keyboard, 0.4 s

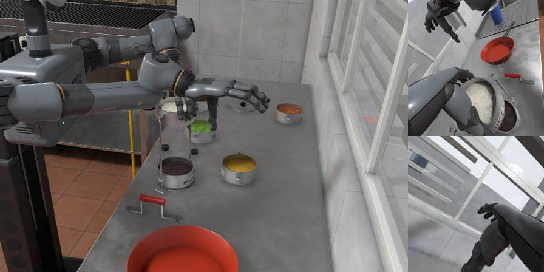R 97 406 855, 58 81 -10, 76 -58 -30, 96, tips 17 -27 115, 31 120 115, 6 121 116, -19 121 112. L -75 498 1100, -4 100 4, -58 -5 81, 96, tips 16 17 120, 30 -111 120, 6 -114 121, -18 -108 120. Base. Camera 764, 2 47 88, 100 -3 0

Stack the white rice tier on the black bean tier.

L> f6 ring 0 -1 0
